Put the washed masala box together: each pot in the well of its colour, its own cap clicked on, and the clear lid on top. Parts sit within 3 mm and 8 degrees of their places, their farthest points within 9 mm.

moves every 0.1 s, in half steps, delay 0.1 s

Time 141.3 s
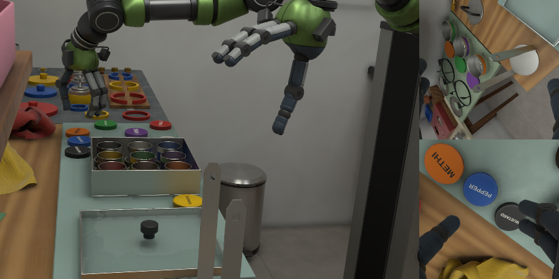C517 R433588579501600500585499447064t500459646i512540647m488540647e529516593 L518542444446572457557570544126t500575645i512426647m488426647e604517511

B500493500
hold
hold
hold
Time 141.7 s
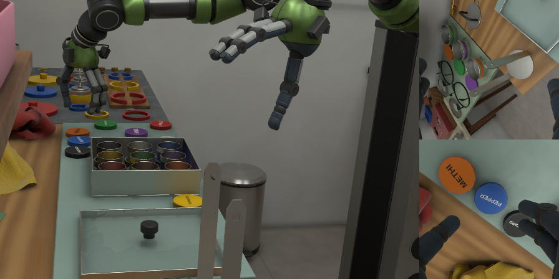C517 R433588581501600500585499447064t500459646i512540647m488540647e529516595 L518543447445572457557570544126t500575645i512426647m488426647e603517513

hold
hold
R501508507
R500516509497500501500
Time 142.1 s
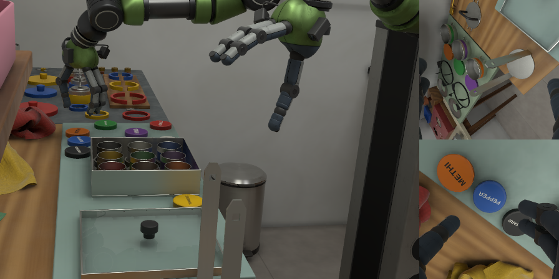C517 R433588581501600500585499447064t500459646i512540647m488540647e529516595 L518543446445572457557569544126t500575645i512426647m488426647e603517513

R498520508
R498520508
R499514506500500500500
hold
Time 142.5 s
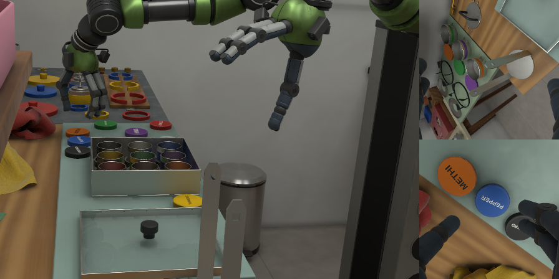C517 R432591582501600499585499447064t500459646i512540647m488540647e528516596 L518543446445572457557569544126t500575645i512426647m488426647e603517513

hold
hold
hold
hold
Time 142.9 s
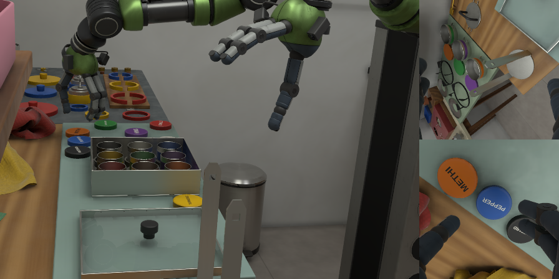C517 R432592583501600499585499447064t500459646i512540647m488540647e528516596 L518543446445572457557569544126t500575645i512426647m488426647e603517513

R503516490
R503534481
R503562481
R504578489
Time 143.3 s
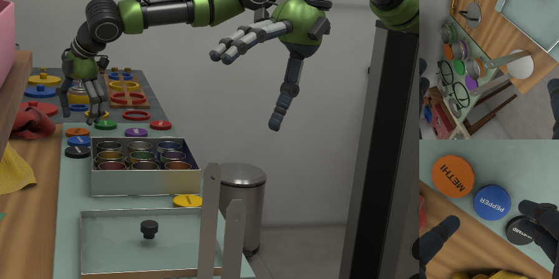C517 R432595581501600499585499447064t500459646i512540647m488540647e527516595 L518543446445572457557569544126t500575645i512426647m488426647e603517513

R505576496
R503558499
R502534501
hold
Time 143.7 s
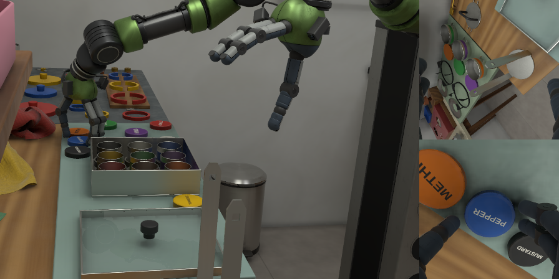C517 R432607580501600499585499447064t500459646i512540647m488540647e522513593 L518543446445572457557569544126t500575645i512426647m488426647e603517513

hold
hold
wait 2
Rt500505500i500495500m500495500
hold
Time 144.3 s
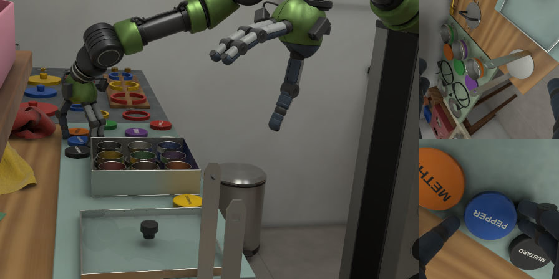C517 R432607580501600499585499447063t500459646i512540647m488540647e521513593 L518543446445572457557569544126t500575645i512426647m488426647e603517513

Rm500495500
Rt500505500i500495500m500495500
Rt500505500i500495500m500495500
Rt500505500i500495500m500495500
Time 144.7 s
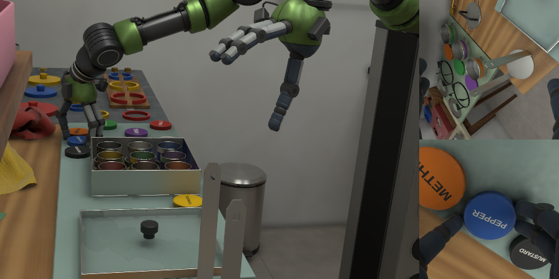C517 R432607580501600499585499447054t500463646i512535647m488533647e521513593 L518543446445572457557569544126t500575645i512426647m488426647e603517513

Rt500501500i500495500m500499500
Rt500505499i500496499m500496499
Rt500511498i500493499m500492499
Rt500516497i500489498m500489498
R505492503501502498500
R509472505500506500500t500515497i500488498m500488498
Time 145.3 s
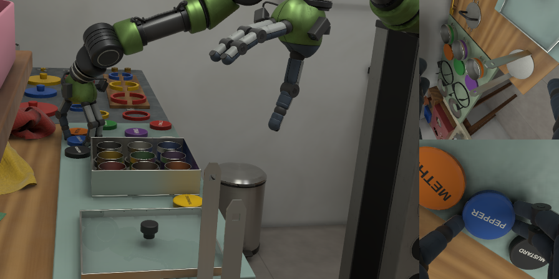C517 R432607580501600499585499447050t500465645i512534646m488532647e521513593 L518543446445572457557569544126t500575645i512426647m488426647e603517513

R514452512500516500500
R521440521500528500500
R528440532498540499500
R537450541498546499500
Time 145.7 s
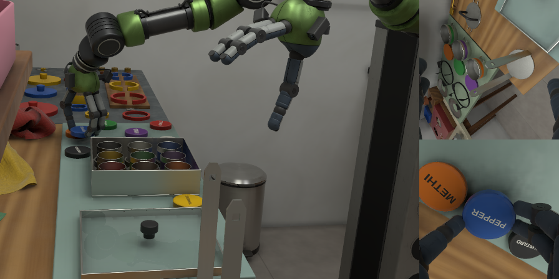C517 R434600582501600499579499439050t500465645i512534646m488531647e525515594 L518543446445572457557569544126t500575645i512426647m488426647e603517513

R543464546500548500500
R544474549501548498500
R545482550501548498500
R543484551501548498500
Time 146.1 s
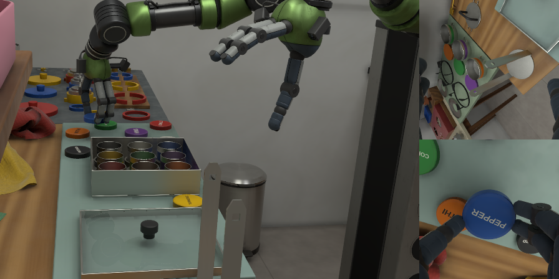C517 R442594590501600499557498418050t500465645i512534646m488531647e533518597 L518543446445572457557569544126t500575645i512426647m488426647e603517513

R545488550500550500500
R544488549500550500500
R545490550500550500500
R542488548501548498500
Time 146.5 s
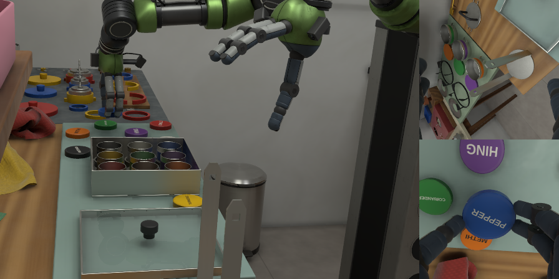C517 R449592598500600498532498405050t500465645i512534646m488531647e537519599 L518543446445572457557569544126t500575645i512426647m488426647e603517513

R545488547501548498500
R543488546501548498500
R543488546500548500500
R544488549500548500500
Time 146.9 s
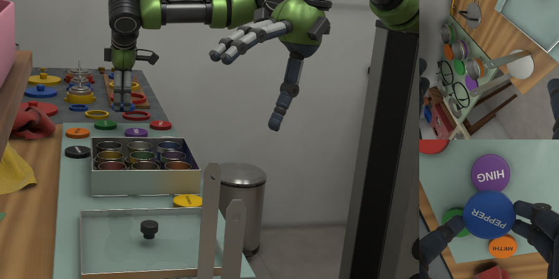C517 R455591606500600498506498400050t500465645i512534646m488531647e541520601 L518543446445572457557569544126t500575645i512426647m488426647e603517513

R545488550500548500500
R545488550501550498500
R545488550501550498500
R545488550500548500500
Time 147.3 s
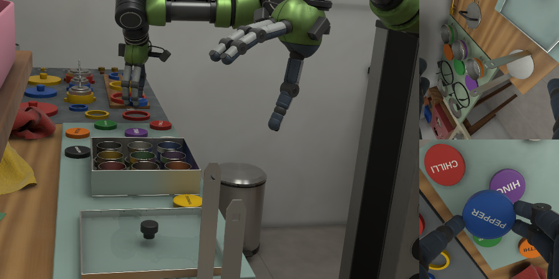C517 R463589614500600498478498402050t500465645i512534646m488531647e544520603 L518543446445572457557569544126t500575645i512426647m488426647e603517513

R548488554500548500500
R550488555500548500500
R547488551501544498500
R539488542501536498500
